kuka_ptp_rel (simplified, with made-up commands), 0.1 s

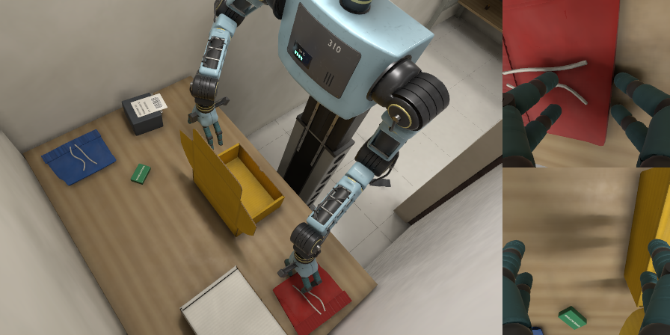R joints -14 44 -30 121 28 -84 -48, 277 -227 125, 0 0 -100, 1 100 0, 112, tips 19 -66 131, 19 66 131, -19 66 131, -19 -66 131. L joints -18 -2 9 94 -16 -72 79, 306 345 29, 3 29 -96, -11 -95 -30, 52, tips 19 34 131, 19 -34 131, -19 -34 131, -19 34 131. Torso joints 923. Base. Camera 693 360 1129, -39 -33 -86, -78 62 12

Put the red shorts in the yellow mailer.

L: PTP_REL {A1 -0.34, A2 -0.01, A3 -0.26, A4 1.46, A5 -1.41, A6 -1.16, A7 0.20}
L: GRIP(52.0)
